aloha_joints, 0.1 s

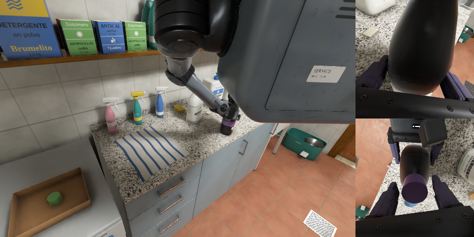R joints 86 19 -104 67 -74 2 156, 575 -145 1120, 0 0 -100, 28 96 0, 64. L joints 60 1 -122 66 8 -41 -81, 555 -134 993, 72 -41 -56, -49 -87 0, 94. Torso joints 673. Base. Camera -313 271 1513, 84 -6 -53, -5 -100 5
[1.053, 0.013, -2.122, 1.154, 0.146, -0.709, -1.414, 1.00, 1.500, 0.330, -1.823, 1.177, -1.289, 0.042, 2.714, 0.68, 0.673, 0.000, 0.000, 0.000]

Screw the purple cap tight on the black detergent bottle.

[1.054, 0.016, -2.122, 1.158, 0.146, -0.712, -1.415, 1.00, 1.500, 0.330, -1.823, 1.177, -1.289, 0.041, 2.715, 0.69, 0.673, 0.000, 0.000, 0.000]
